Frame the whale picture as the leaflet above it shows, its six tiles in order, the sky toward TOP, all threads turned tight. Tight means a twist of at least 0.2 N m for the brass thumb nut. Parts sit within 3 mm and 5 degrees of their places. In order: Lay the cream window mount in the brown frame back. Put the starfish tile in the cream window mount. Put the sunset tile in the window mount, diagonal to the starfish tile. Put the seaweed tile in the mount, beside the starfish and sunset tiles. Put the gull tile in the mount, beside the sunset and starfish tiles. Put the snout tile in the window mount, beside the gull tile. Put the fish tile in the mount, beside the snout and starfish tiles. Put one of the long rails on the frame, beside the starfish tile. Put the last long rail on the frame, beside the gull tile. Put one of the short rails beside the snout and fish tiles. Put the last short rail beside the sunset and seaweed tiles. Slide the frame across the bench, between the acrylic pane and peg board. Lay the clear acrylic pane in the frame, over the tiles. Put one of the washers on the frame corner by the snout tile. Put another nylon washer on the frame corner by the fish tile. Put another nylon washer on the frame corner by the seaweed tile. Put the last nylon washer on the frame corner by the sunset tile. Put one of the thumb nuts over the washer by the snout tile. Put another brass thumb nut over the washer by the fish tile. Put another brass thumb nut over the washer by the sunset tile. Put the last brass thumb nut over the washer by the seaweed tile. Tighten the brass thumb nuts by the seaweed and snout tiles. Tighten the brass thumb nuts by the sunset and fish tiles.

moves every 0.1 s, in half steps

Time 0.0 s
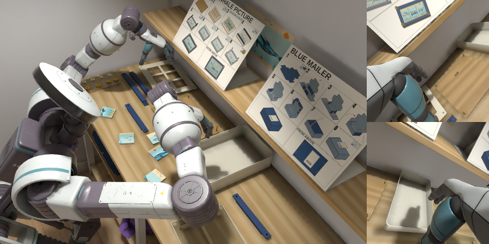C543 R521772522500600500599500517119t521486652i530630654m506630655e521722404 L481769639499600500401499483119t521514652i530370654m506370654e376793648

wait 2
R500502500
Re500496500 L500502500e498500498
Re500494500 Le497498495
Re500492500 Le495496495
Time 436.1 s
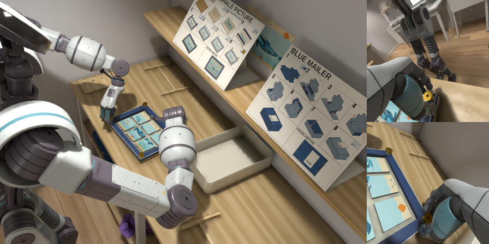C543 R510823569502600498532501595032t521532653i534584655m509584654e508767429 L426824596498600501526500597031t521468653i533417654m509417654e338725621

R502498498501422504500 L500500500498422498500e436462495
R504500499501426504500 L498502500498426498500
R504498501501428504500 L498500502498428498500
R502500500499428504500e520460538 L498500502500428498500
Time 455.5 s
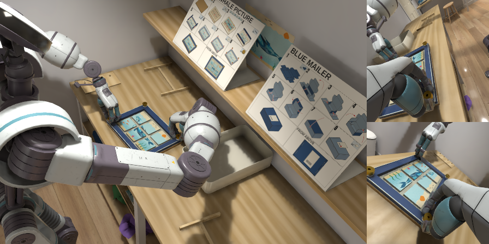C543 R511824570501600500426501568015t522541653i534575654m508576654e519745446 L426825595499600500422500563015t522460652i534424654m509424654e314708618

R500500500500526500500t502518494i498490497m500490496 L502500500500528500500t503476492i498513496m500511496
R500500500500554500500t502519494i498490497 L502500500500558500500e535526510
R498500500500568500500t502520494i498489497m500491497 L502500500500574500500t502474490i497514495m500512495
R500500500502568500500t503522492i498489496m500490496e509504447 L502500500500574502500t501472489i497514495
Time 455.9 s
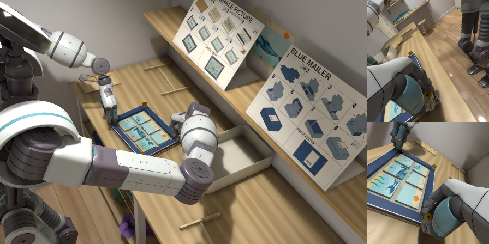C543 R511824570500600498457502590014t520541653i534574654m509575654e521745439 L426825596500600500454500589013t524459652i534425654m509425653e320713619

R498500498502564498500t504524492i497488496m500489496 L502500500500570502500t500473490
R498500500502564498500t504523492 L502500500502570502500t500475490i498513495m499510495e559530512
R498500500500564500500t505521493i497489497m499490496 L502498498502570502500t500476491m499509496
R498500500500564500500t505520493i498490497 L500498498502570502500t499478492i498512496
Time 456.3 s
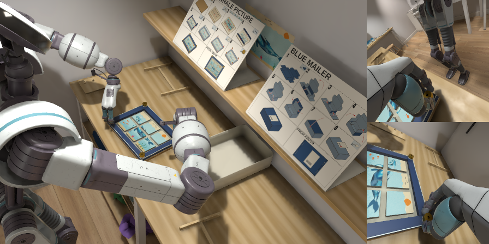C543 R511824570500600499503501600014t520541652i534574655m509575654e521747432 L426825596500600500503500600013t524458652i534425654m508425653e332720621

R500500500500566498500t505519494i498491497m499491496 L502500498500574502500i498511496m500508496
R500500500500576498500t505517495m500492497 L502500498500584502500t499479492
R500500500500586498500t504516495i498492497m500493497 L502498498502592502500t499479493e574522507
R500500502500592498500t504515495 L500500498502600500500
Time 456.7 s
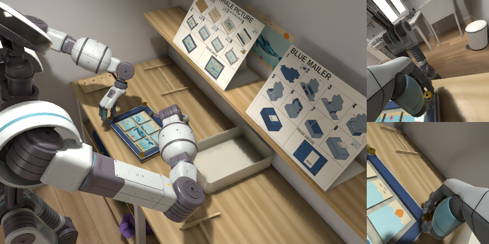C543 R511824570499600500557501582014t520541653i534574654m508575654e514759431 L427825596500600499561500580013t523458652i534425654m508425653e345726622

R498500502499596496500i498492497 L500500498502604502500
R498500502499598496500e439554573 L500498498502606502500t499478492e561512500
R500500502496600497500t504518494i498491497 L500500498502606502500
R500500502496598497500t504521494i498490497m500492497 L498500498502606500500
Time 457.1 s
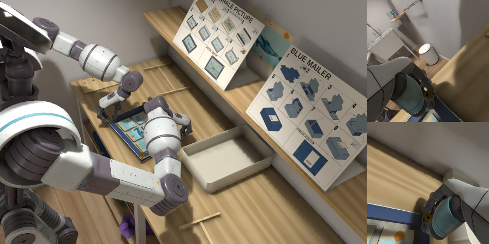C543 R511824570499600501597501525014t521540652i534574654m508575654e501771444 L427825595500600499599500515013t523458653i534426654m508425653e357728623

R500500502496594497500t504523492i498489496m500491496e433528596 L498498498502602500500
R498500500496562497500 L496498497504568501500
R498500500496526497500t504521493 L498498500504528503500
Rt504519494i498491497m500493497
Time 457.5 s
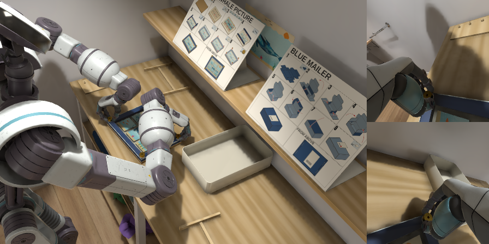C543 R510824570500600500599500488013t520541652i534574654m508575654e492776457 L427825595499600500597501475013t522458652i534426654m508425653e360728623

Rt503513496i498493498m500495498 Lt499477491i497511496m500509496
Rt503511497i499495498m500496498 Lt499481494i498509497m500508497
Rt501504499i499498499m500498499 Lt500493498i499503499m500503499
Rt499500500i500499500m500499500 L498498500t501500500i501500500m500499500
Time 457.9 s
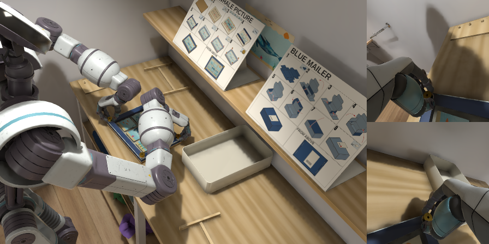C543 R510824570500600500599500489015t521540653i534575654m508575654e492775457 L427825595499600500597501475014t522459653i534425654m508424653e360728623

Ri499500500m500501500 Lt500501500i500499500
Rt500500499i500501500 Li500499500m500499500
Rt500500499m500501500 Lt500500499i500499500m500499500
Rt500498500i500502500m500503500 Lt500501500i500497500m500497500
Rt500494501i500507500m500507500 Lt500506500i500493500m500493500
Rt501492501i499509500m500507500 Lt499507500
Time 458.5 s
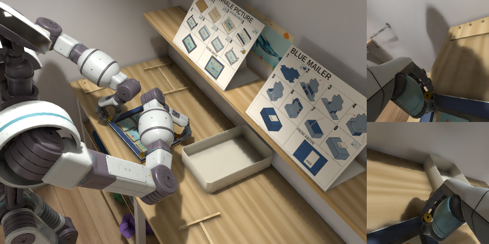C543 R510824570500600499599500488022t520537653i534579655m508579654e492775457 L427825595499600500597501475022t522463653i535421654m508420654e360728623

Rt501495500i500506499
Rt501497500i500502500 Lt499502500i499498500m501499501
hold
R500500500500496500500t500501500 L500500500500496500500e502490502
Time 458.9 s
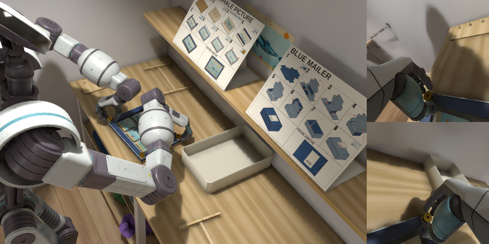C543 R510824570500600499599500489033t521531653i534584654m508584654e492775457 L427825595499600500597501475032t521468653i534416654m509416654e360728623

R500498500500464500500m501500500 L500500500500462498500e507478507
R502498500500426500500 L500498500500420498500
R502500498500406502500e568466412 L498498500498398500500
R502496498500402502500 L500496502498394502500
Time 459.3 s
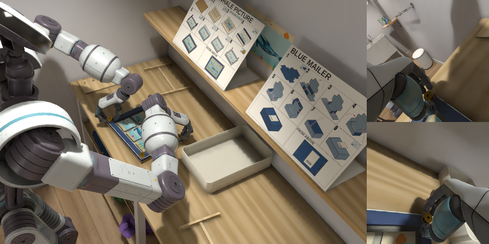C543 R511824570501600499595500532032t521532653i534584655m509584654e500771446 L426825595499600501598500522031t521468653i533416654m509416655e358726623

R500498498502408502500e560454423 L499498504498400500500
R498502498502416502500 L498502502498410500500
R500498498502418502500 L498500502498412500500
R502498498501416504500e550440460 L500498502498408500500
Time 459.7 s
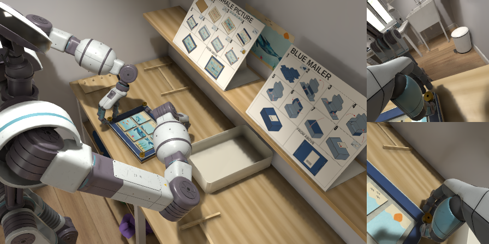C543 R510824570502600498557500582031t521533653i534584655m509584654e511762434 L426825595498600501562500579031t521468653i533416654m509416655e348725623

R502498498501416504500 L498500502498408498500
R502498498501422504500i500499500 L498500502498416498500
R502500500501430504500 L498498502498424498500
R504498501501434504500 L498498502498428498500
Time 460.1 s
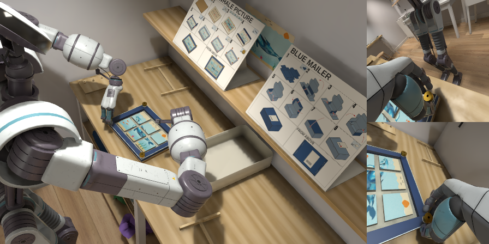C543 R511824570502600499503501600031t521532653i534584655m509584654e520749431 L426825595498600500505500600031t521468653i533416654m509416655e335720622

R502498500501436504500e518454523 L498500502500430498500
R502498500502438502500 L498502500500430498500
R504498503500436502500e501484539 L498500500498430498500
R502502502498432502500 L496500499498426498500
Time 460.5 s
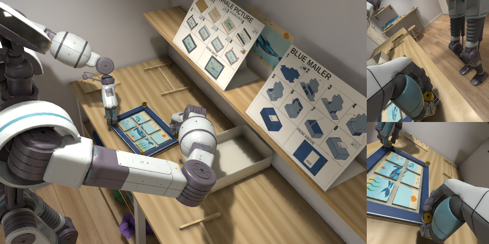C543 R511824569501600500458501591031t521532653i534584655m509584654e522743437 L426825595498600500455499589031t521468653i533416654m509416655e323714620

R501500504500430502500 L498500500500424498500
R500500502500442502500t500502500i500496500m500497500 L498500498501436496500t500497500i500502500m500503500
R498500500500468502500t500505500i500495500m500494500 L500500498501466496500t500495500i500505500m500505500
Rt500509500i500494500m500495500 Li500508500m500505500
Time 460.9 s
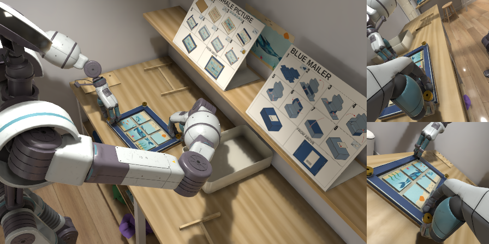C543 R511824570500600501426500568027t521534653i534581655m509581654e519745446 L425825595499600500422499563027t521466653i533418654m509419655e315708618

R502500500t500503500i500494500m500495500 Lt500496500i500504500m500505500
Rt500503500i500495500m500495500 Lt500497500i500504500m500505500
Rt500502499i499498499m499497499 Lt500497500i500503500
Rt502516495i498493497m499493496 Li500501500m500502499
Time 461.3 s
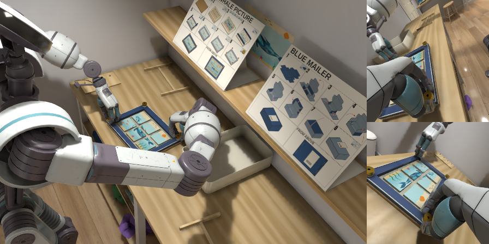C543 R511824570500600500426500567019t521538653i534576655m510578655e519744447 L426825595499600500422499563019t522462653i534423654m509423655e315708618

Rt503528490i498488495m499488494 Lt501485496i499506498m499508496
Rt503531488i498486495m499486494 Lt503474490i498512495m499514493
Rt502528490 Lt503470488i498515495m499516493
R500498502500514500500t501520493i498490497m499489496 L500500500500514500500t502475491i498512496m499514494
